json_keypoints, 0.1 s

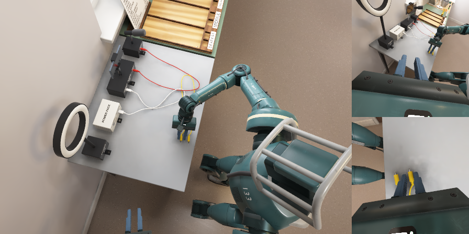R 367 -168 815, -6 50 -86, 99 13 1, 19. L 464 209 1113, 30 -81 -50, -94 -35 0, 22. Base. Camera 381 148 1985, 3 -33 -94, -97 -24 5
{"right": {"points": [374.5, -227.4, 919.3, 347.9, -170.2, 815.4, 386.4, -165.0, 815.6]}, "left": {"points": [428.1, 306.3, 1172.9, 444.5, 201.7, 1112.6, 483.7, 216.1, 1112.7]}, "base": [0.0, 0.0, 0.000]}

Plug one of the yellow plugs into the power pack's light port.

{"right": {"points": [375.9, -232.0, 916.9, 349.6, -175.7, 812.4, 388.0, -170.6, 812.6]}, "left": {"points": [428.6, 305.6, 1172.8, 444.7, 200.9, 1112.5, 484.4, 215.6, 1112.6]}, "base": [0.1, -0.1, 0.000]}
